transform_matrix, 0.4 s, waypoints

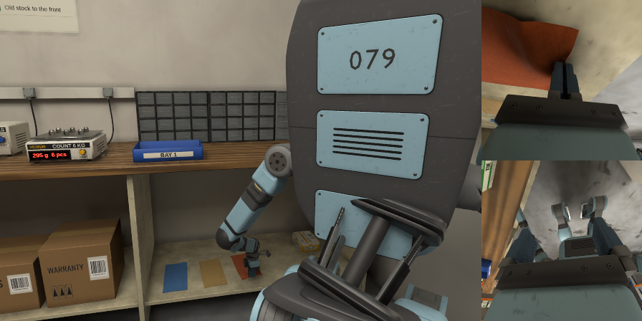R 502 97 1095, 0 0 -100, 0 -100 0, 94. L 364 607 190, 3 3 -100, -64 -77 -4, 3. Camera -863 -145 1162, 81 54 -23, 56 -83 0
right matrix: 1.000 0.000 0.000 0.502 0.000 -1.000 0.000 0.097 0.000 0.000 -1.000 1.095; gripper: 0.094
left matrix: 0.770 -0.638 0.027 0.364 -0.638 -0.769 0.033 0.607 0.000 -0.042 -0.999 0.190; gripper: 0.003

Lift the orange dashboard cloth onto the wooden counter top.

right matrix: 1.000 -0.001 0.000 0.502 -0.001 -1.000 0.000 0.097 0.000 0.000 -1.000 1.095
left matrix: 0.743 -0.642 0.191 0.327 -0.669 -0.712 0.213 0.586 -0.001 -0.286 -0.958 0.192; gripper: 0.000
